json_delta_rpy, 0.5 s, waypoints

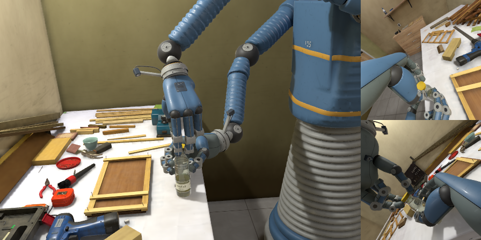R 762 410 104, 34 93 -12, 94 -34 0, 43, tips 26 39 197, 41 108 199, 10 109 199, -19 69 90. L 765 419 185, 0 1 -100, 17 -98 -1, 34, tips 26 -44 198, 42 -104 200, 11 -104 200, -18 -64 107. Camera 848 1406 632, -9 -94 -34, -99 11 -7

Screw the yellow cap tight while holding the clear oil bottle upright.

{"right": {"position": {"x": -0.1, "y": 0.2, "z": -0.2}, "grip": 0.19, "thumb": {"thumb_x": 1.8, "thumb_y": 30.1, "thumb_z": -8.0}, "index": {"index_x": -1.4, "index_y": -14.7, "index_z": -3.8}, "middle": {"middle_x": -0.5, "middle_y": -14.0, "middle_z": -4.8}, "ring": {"ring_x": 0.0, "ring_y": 0.1, "ring_z": 0.0}}, "left": {"position": {"x": 0.0, "y": 0.2, "z": 0.1}, "grip": 0.10, "thumb": {"thumb_x": 1.0, "thumb_y": -12.0, "thumb_z": -2.5}, "index": {"index_x": -0.7, "index_y": 8.4, "index_z": -1.6}, "middle": {"middle_x": 0.1, "middle_y": 8.7, "middle_z": -2.4}, "ring": {"ring_x": 0.0, "ring_y": 0.0, "ring_z": -4.0}}}
